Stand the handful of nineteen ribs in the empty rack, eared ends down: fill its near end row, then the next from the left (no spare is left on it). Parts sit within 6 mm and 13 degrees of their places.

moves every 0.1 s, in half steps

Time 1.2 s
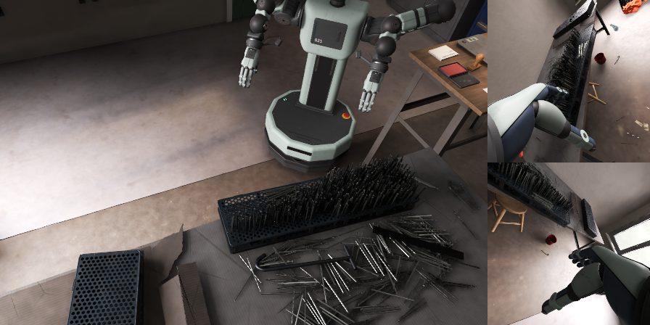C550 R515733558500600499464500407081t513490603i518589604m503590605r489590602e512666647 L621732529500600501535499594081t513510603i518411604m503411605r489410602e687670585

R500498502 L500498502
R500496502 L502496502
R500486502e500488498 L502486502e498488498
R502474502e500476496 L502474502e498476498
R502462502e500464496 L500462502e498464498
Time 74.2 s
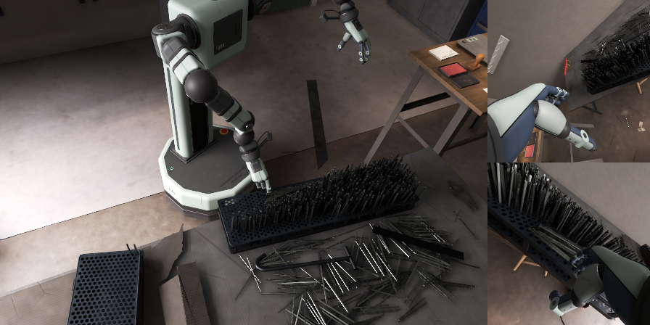C550 R528773460525596509528502404041t513503598i514576598m506537562r492534555e475668464 L599689537499600500426499568081t513510603i518411604m503411605r489410602e571627619

R470504497i499499501e477504490
R474500497
R480496498502502500500t500502498i499498498
R488484497t500505494i500495493
R488480497502502498500t500508493i500492493
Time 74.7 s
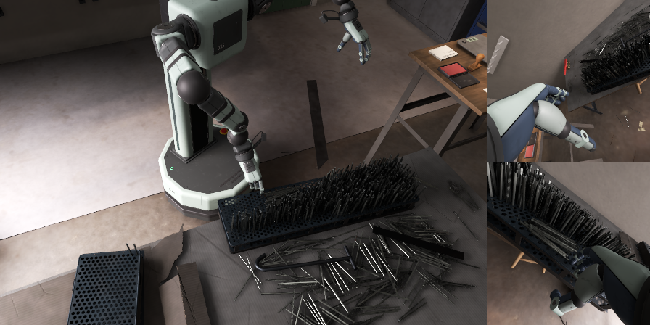C550 R523772459525596510526503403037t513505596i513573596m506537562r492534555e471668462 L599689537499600500426499568081t513510603i518411604m503411605r489410602e571627619

R487488487501504494500t500510495i501490495
R486500479501506490500t501511497i501490498
R484506474501506488500t501511499i501490499
R487506473501506486500t501510500i501490500
R486506475499506486500i501495500
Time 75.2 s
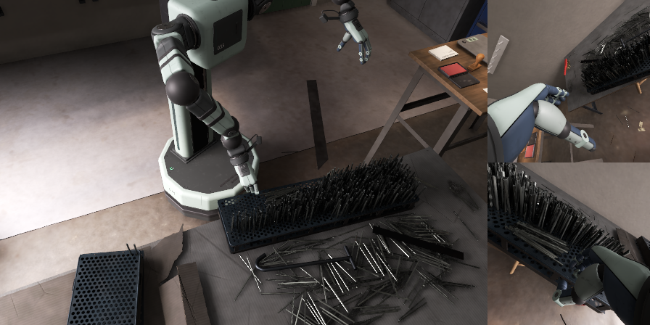C550 R520772453533594509522502402015t514520590i514558591m506537562r492534555e463668459 L599689537499600500426499568081t513510603i518411604m503411605r489410602e571627619

R484506474499506486500i501495500
R488504477499504488500t500504500i500496500
R490504483501504492500t499496499i500497499
R493502491500502496500t500503497i501492497m500500498r500500498
Rt500499499i500499500m499500500r500499500
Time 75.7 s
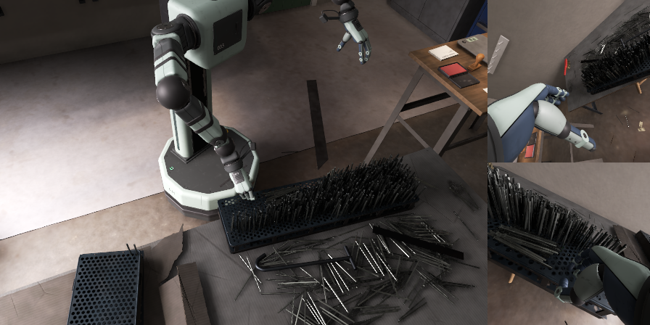C550 R518773448541591508518500402009t514523590i515552591m506537562r492534555e457670458 L599689537499600500426499568081t513510603i518411604m503411605r489410602e571627619

R500500500500500498500t501503500r500500501
Rt501502501m500500501r500500501
Rt501503499i501496498
Rt500500501i500500501
Rt500501500i500499500
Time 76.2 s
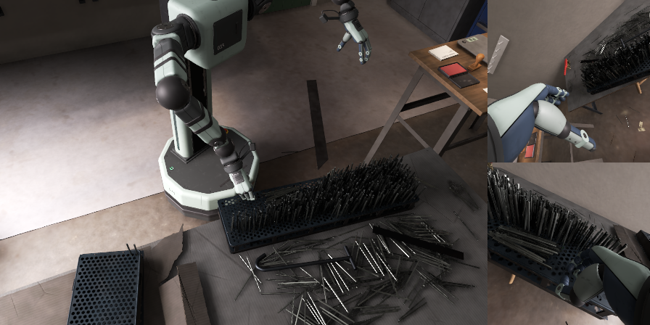C550 R518773448542591508518500402004t515527590i515550591m506537562r492534555e457670458 L599689537499600500426499568081t513510603i518411604m503411605r489410602e571627619

Ri499503501
R500498502
R512500503
R523502506500498500500
R529504507500496500500
R529502507500496500500
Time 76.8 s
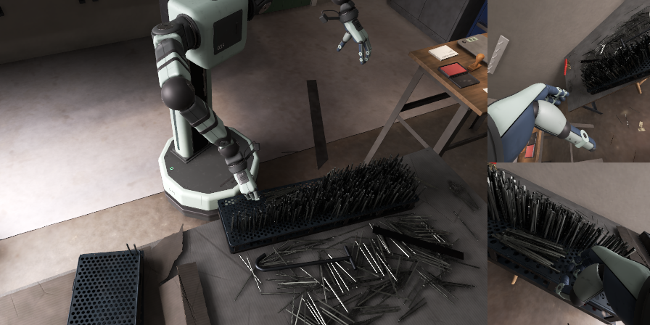C550 R523774449542590509520500402004t515527590i515552591m506537562r492534555e460671458 L599689537499600500426499568081t513510603i518411604m503411605r489410602e571627619

R528504505
R522506506500498500500
R514508505
R508506503
R502504500
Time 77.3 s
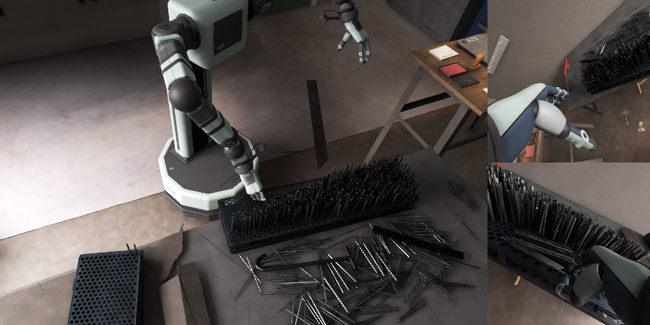C550 R527776450542590509521500402004t515527590i515552591m506537562r492534555e465673459 L599689537499600500426499568081t513510603i518411604m503411605r489410602e571627619

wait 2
Rt500501500i500499500
Rt500505501i501496501
hold
Ri501495500
Rt500503500i500494500
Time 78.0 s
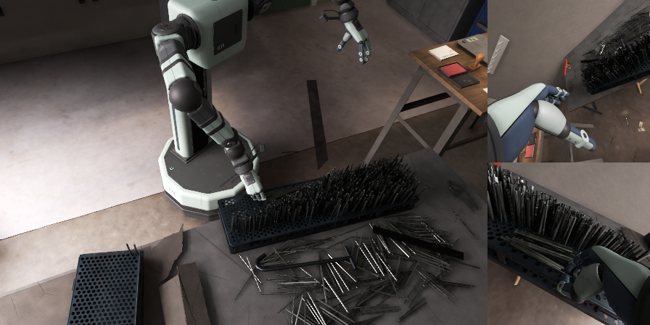C550 R527776449542590509521500402000t515532591i516548592m506537562r492534555e465673459 L599689537499600500426499568081t513510603i518411604m503411605r489410602e571627619

Rt500503500
Ri500495500
Rt500500499i500499499
Rt500502498i501497498m500500499r500500498
Ri501497497m500500497
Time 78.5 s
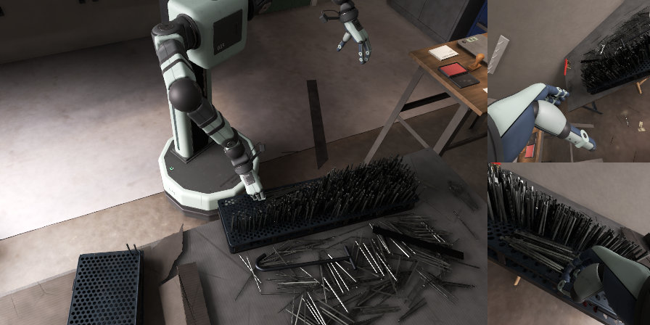C550 R527776449542590509521500402000t515533591i516545592m506537562r492534555e465673459 L599689537499600500426499568081t513510603i518411604m503411605r489410602e571627619

Rt500503498i501496498r500500497
Ri500497499m500500497
Rm500500498r500500498
Rr500501498
Ri501497498
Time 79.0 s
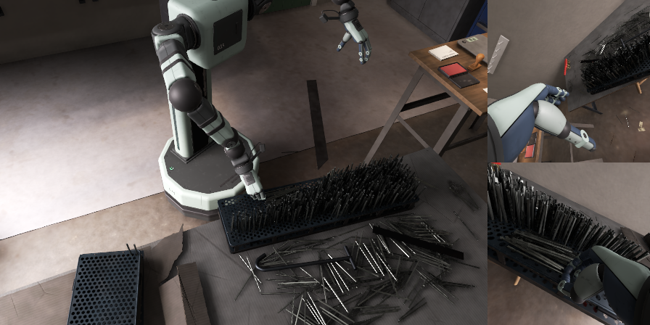C550 R527776449542590509521500402000t514533590i516544592m506537558r492534552e465673459 L599689537499600500426499568081t513510603i518411604m503411605r489410602e571627619

R500498502498500502500
R500492502497498508500
R502482502495498514500
R504474498490496521500
R506468497486492525500
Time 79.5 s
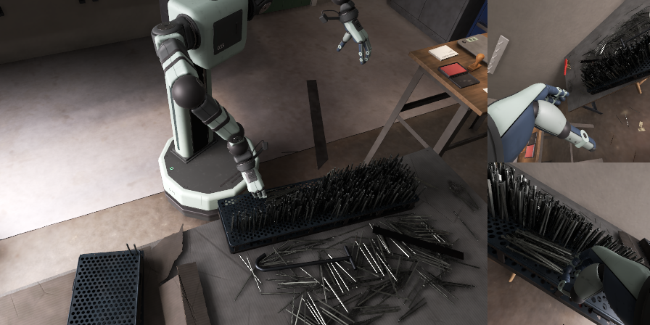C550 R527773449533594506523498403000t515533590i516544592m506537558r492535551e468670461 L599689537499600500426499568081t513510603i518411604m503411605r489410602e571627619

R509466493483488527500
R513466491479484526500
R515468489477482526500
R517468492479482526500
R517468494479482526500e540480526
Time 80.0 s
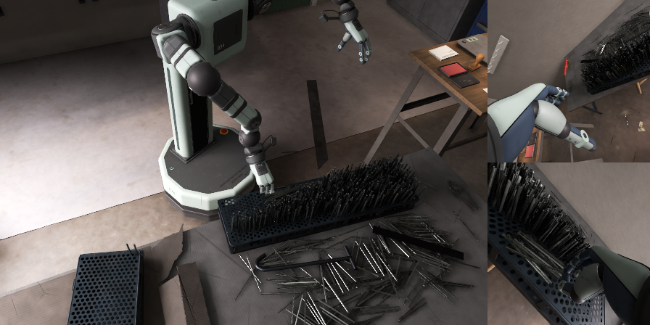C550 R530765447510599492537489408000t515533590i516544592m506537558r492535551e479663466 L599689537499600500426499568081t513510603i518411604m503411605r489410602e571626619

R518470496479480526500e540486526
R520470498479480526500e543488530
R522470500479482526500e545486535
R524474502477482526500e547494537
R526474503477480526500
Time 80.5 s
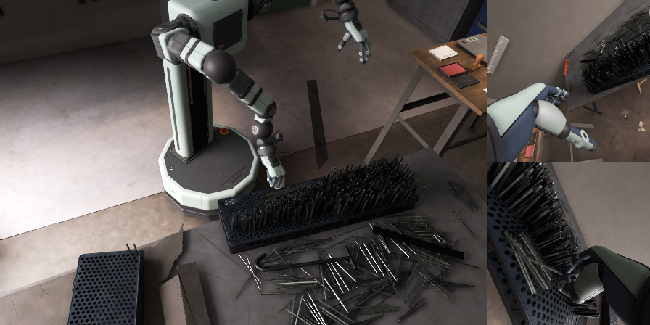C550 R536758445489596474556484419000t515533590i516544592m506537558r492535551e489659474 L599689537499600500426499568081t513510603i518411604m503411605r489410602e571627619

R526476505479480526500
R525476507479482526500
R525480509479482526500
R525478509479482526500
R514464505479482526500
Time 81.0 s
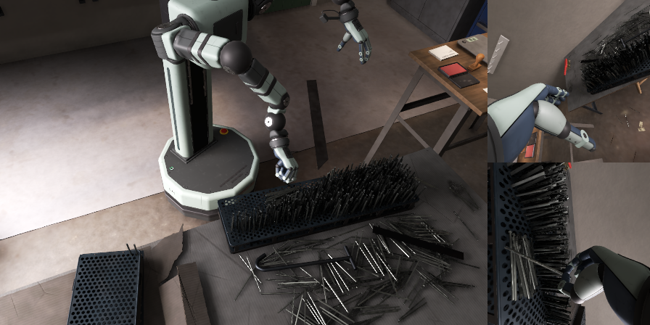C550 R542752447474585454572486433000t515533590i516544592m506537558r492535551e500658485 L599689537499600500426499568081t513510603i518411604m503411605r489410602e571627619

R496446502480482524500
R472426495482484520500
R455412488486486519500
R436414478488488515500
R425428470489490513500e442436480
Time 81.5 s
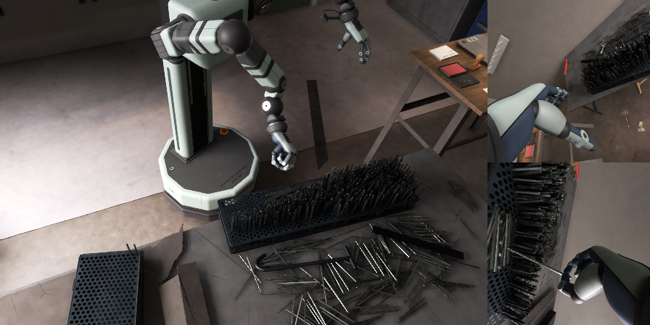C550 R535733444467571438583491445000t515533590i516544592m506537558r492535551e496643488 L599689537499600500426499568081t513510603i518411604m503411605r489410602e571627619

R414452459491494509500
R408472451495496508500
R403488448
R401494448498498502500
R401498448498498502500
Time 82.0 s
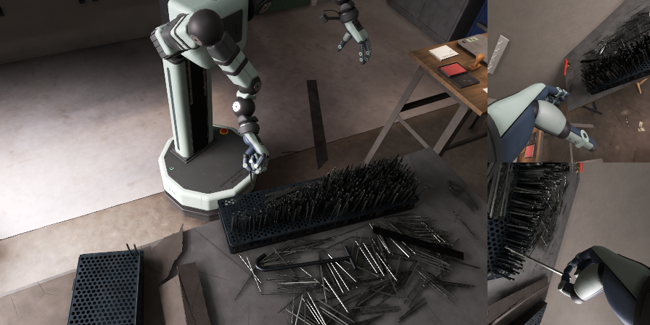C550 R511725431466566433586493449000t515533590i516544592m506537558r492535551e477633479 L599689537499600500426499568081t513510603i518411604m503411605r489410602e571626619

R403498446
R403498446500498502500e383496464
R405496448498498502500e376500472
R405496448498498502500t501503499e379502484
R405496446498498502500
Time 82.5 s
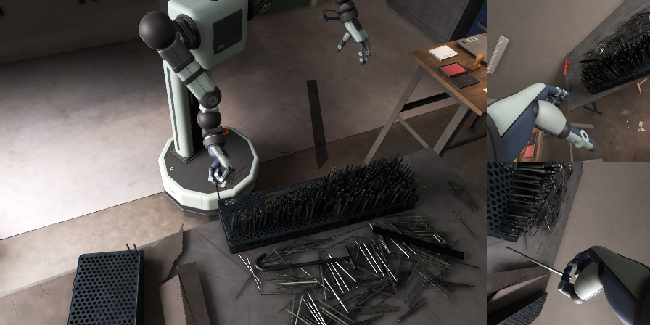C550 R486725417465564432587494450000t515533590i516544592m506537558r492535551e447632472 L598689537499600500426499568081t513510603i518411604m503411605r489410602e571627619

R405496446
R405496446498498502500
R405498448498496502500e449502509
R403498448e489492507
R403496446498498502500e508494503
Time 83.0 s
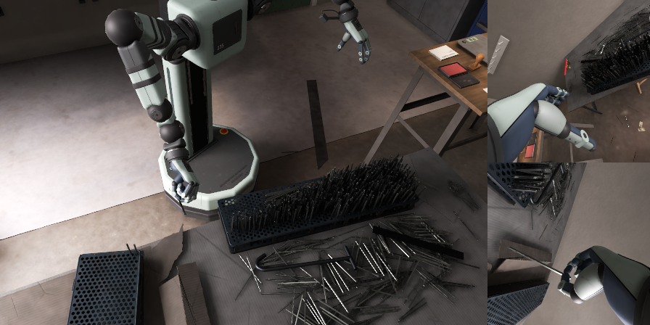C550 R460724403465563430588496452000t515533591i516544592m506537558r492535551e429632474 L598688537499600500426499568081t513510603i518411604m503411605r489410602e571627619

R405494446498498504500e513504495
R405496446e495516489
R403494446496498502500
R403498448
R405498448498498502500
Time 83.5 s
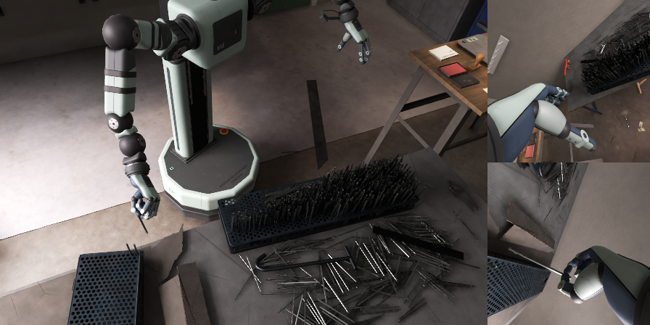C550 R435723389465560428589497454000t515533591i516544592m506537558r492535551e426636472 L598689537499600500426499568081t513510603i518411604m503411605r489410602e571627619

R414496453
R429496463498500502500
R452496475
R473496487498500502500
R486496495
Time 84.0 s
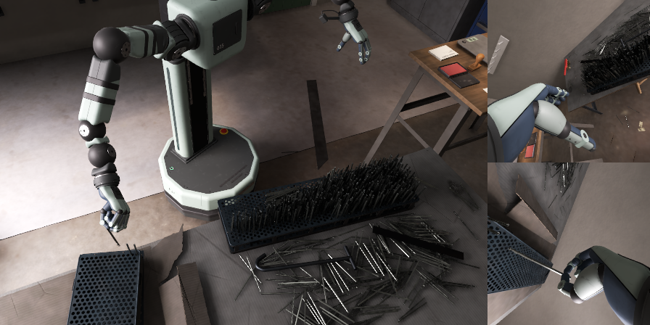C550 R419723379465559428589498455000t515532591i516544592m506537558r492535551e420643470 L598689537499600500426499568081t513510603i518411604m503411605r489410602e571627619

R492498497
R494498499
hold
hold
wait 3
R502496504
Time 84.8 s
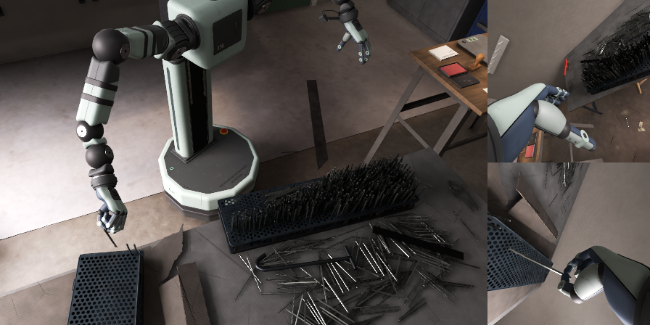C550 R418723379464559427589498455000t515532591i516544592m506537558r492535551e419644470 L598689537499600500426499568081t513510603i518411604m503411605r489410602e571627619

hold
hold
hold
R502516502502500498500
R502536502506498497500e487528491
R504554504508498497500e483538488
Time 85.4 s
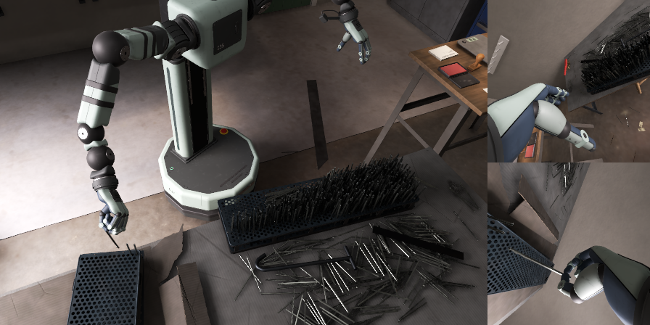C550 R418727379465561428589498455000t515532591i516544592m506537558r492535551e418646469 L599689537499600500426499568081t513510603i518411604m503411605r489410602e571627619

R505558509508498499500e485540488
R507558513
R507548515502500498500
R507534513
R503520510
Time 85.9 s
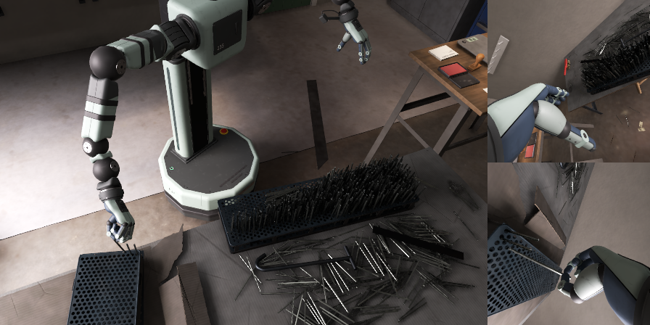C550 R420741381466564431589498455000t515532591i516544592m506537558r492535551e415655467 L598689537499600500426499568081t513510603i518411604m503411605r489410602e571627619

R503510506
R501508506
hold
hold
hold
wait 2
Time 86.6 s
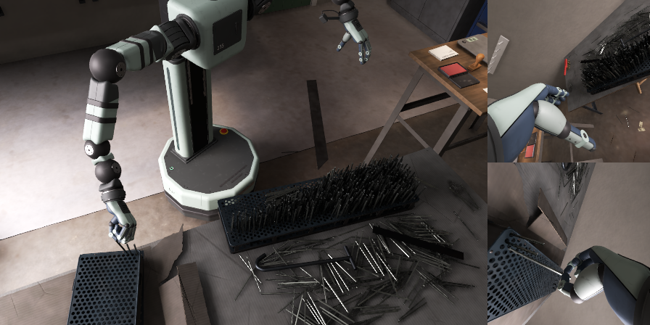C550 R420743382467564431589498455000t515532591i516544592m506537558r492535551e415656466 L598689537499600500426499568081t513510603i518411604m503411605r489410602e571627619

R500504504
R497510506498500500500
R497514506
R497512506
R500510504
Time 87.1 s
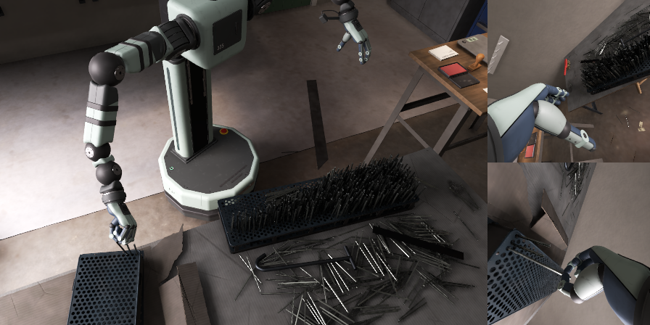C550 R419746383467564430589498455000t515532591i516544592m506537558r492535551e414658466 L598689537499600500426499568081t513510603i518411604m503411605r489410602e571627619

R502506502
hold
hold
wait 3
R500498504
R499498506498500502500
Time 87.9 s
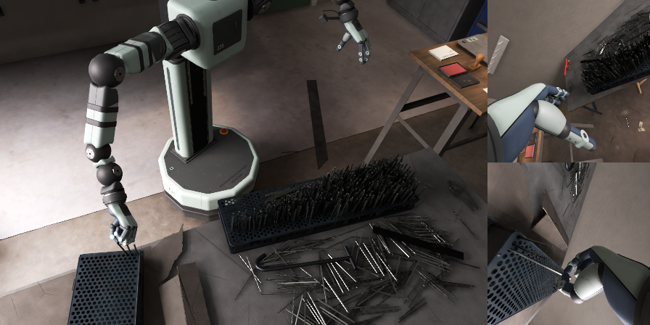C550 R420747383467564430589498455000t515532591i516544592m506537558r492535551e414659466 L598689537499600500426499568081t513510603i518411604m503411605r489410602e571627619

hold
R500498504
R500498504498500500500
R499498506496500500500
hold
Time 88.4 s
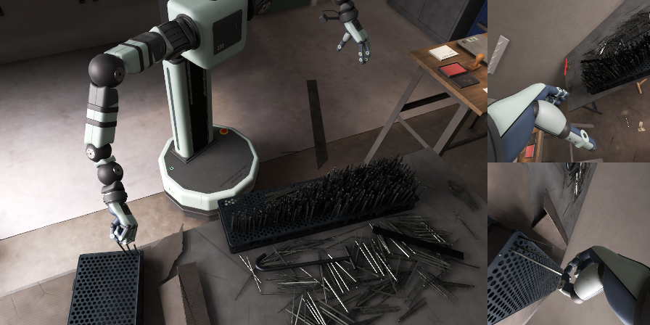C550 R420747383466562429589498455000t515532591i516544592m506537558r492535551e414660466 L598689537499600500426499568081t513510603i518411604m503411605r489410602e571627619

R501498506498500502500
R502500504498500502500
R500504504
R500508504498500500500
R499510506
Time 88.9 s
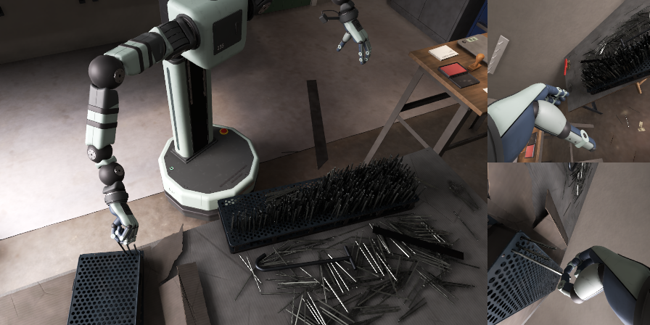C550 R420748384466561428589498455000t515532591i516544592m506537558r492535551e413661466 L598689537499600500426499568081t513510603i518411604m503411605r489410602e571627619

R499510506
R500508504
R500506502
hold
hold
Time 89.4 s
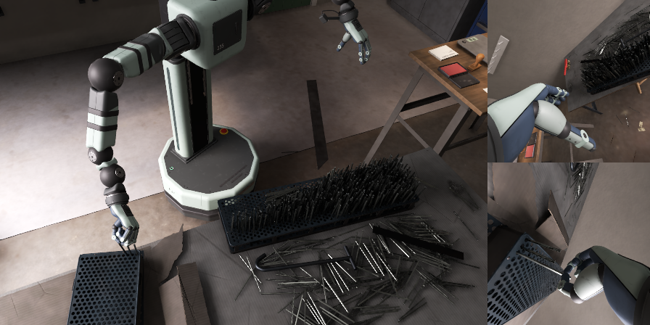C550 R420751384466560428589498455000t515532591i516544592m506537558r492535551e412663466 L598689537499600500426499568081t513510603i518411604m503411605r489410602e571627619

hold
R501502506496500500500
R503506510492500501500
R501510512492500501500
R501508512490500501500
R501508512490500501500
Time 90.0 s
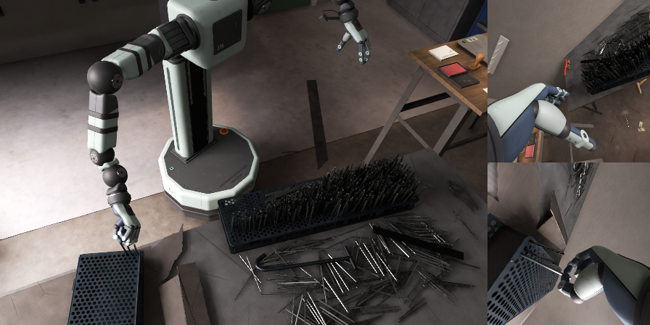C550 R420753386465556425589496455000t515532591i516544592m506537558r492535551e411666466 L598689537499600500426499568081t513510603i518411604m503411605r489410602e571627619

R501508512490500501500
R503508510492500501500
R501506510494500501500
R501502506
hold
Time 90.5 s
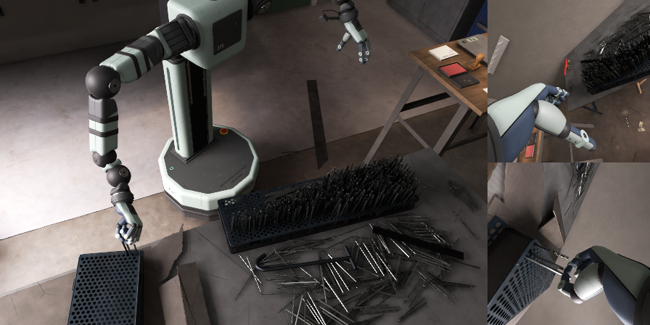C550 R420755388465551422589494456000t515532591i516544592m506537558r492535551e409670467 L598689537499600500426499568081t513510603i518411604m503411605r489410602e571627619

R500498502498500500500
R500496502
hold
Rt501502499i500498499
Rt500501500i500499500
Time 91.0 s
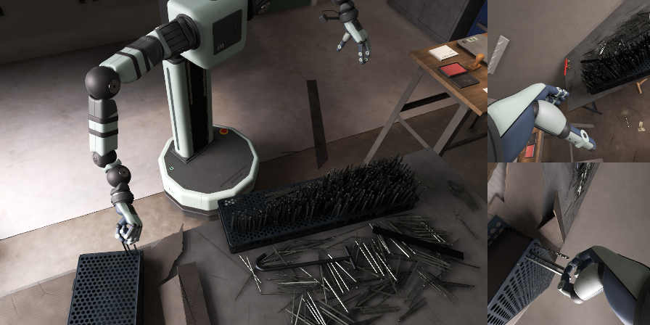C550 R420755388464550421589494456000t515532591i516544592m506537558r492535551e408670467 L598689537499600500426499568081t513510603i518411604m503411605r489410602e571627619

Rt500499500i500501500
hold
Rt500498500i500502500
Rt500496500i499505500m500500502r500499502
R500498502t500493500i499508500m500500503r500499503
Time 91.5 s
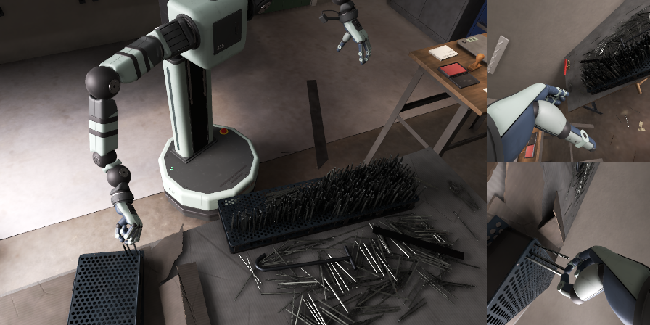C550 R420755388465550421589494456000t515531591i516546592m506537558r492535551e408670467 L598689537499600500426499568081t513510603i518411604m503411605r489410602e571627619

Ri499508500m500500504r500499504
hold
Rr500500502
hold
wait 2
R500494502
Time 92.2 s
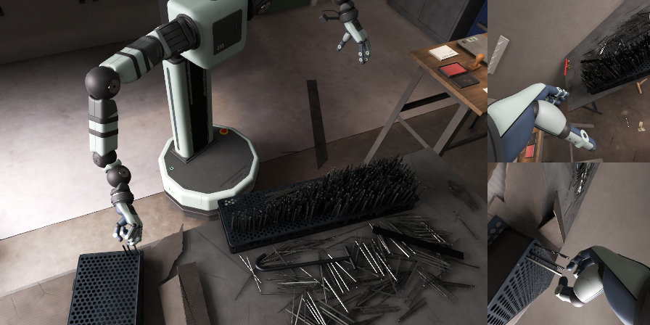C550 R420755388465550421589494456008t515525591i515554592m506537562r492534555e408671467 L598689537499600500426499568081t513510603i518411604m503411605r489410602e571627619

R500490502
R500482502
R500480504
R500484504
R500492502
